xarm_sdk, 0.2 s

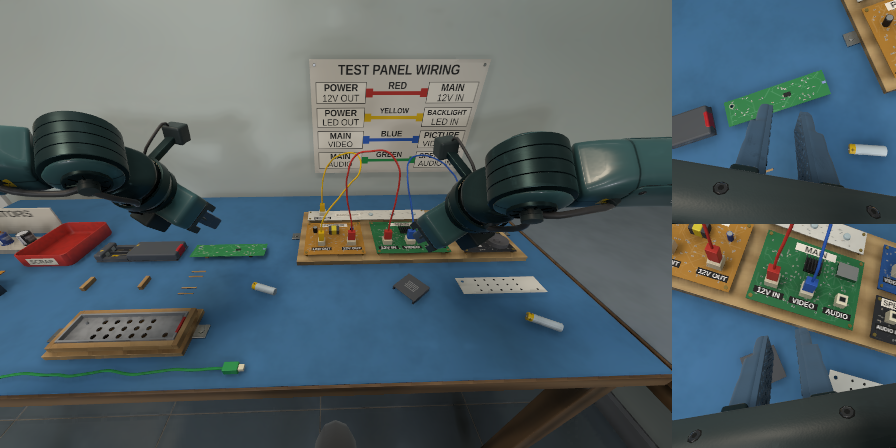R 456 -158 935, 64 7 -77, 44 -85 28, 21. L 484 232 946, 64 -6 -77, -42 -86 -28, 21. Base. Head 0 34. Camera 118 0 1183, 83 0 -56, 0 -100 0
right.set_servo_cartesian([455.8, -157.8, 934.9, 159.6, -35.2, 39.2])
right.set_gripper_position(160)
left.set_servo_cartesian([484.2, 231.6, 945.7, -159.7, -35.3, -37.7])
left.set_gripper_position(161)
base.move(0.0, 0.0, 0.0)
head.move(-0.1, 34.4)

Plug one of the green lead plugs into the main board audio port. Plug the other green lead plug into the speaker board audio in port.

right.set_servo_cartesian([443.7, -202.5, 949.6, 158.7, -27.8, 44.7])
left.set_servo_cartesian([450.1, 233.5, 954.5, -159.4, -27.9, -42.9])
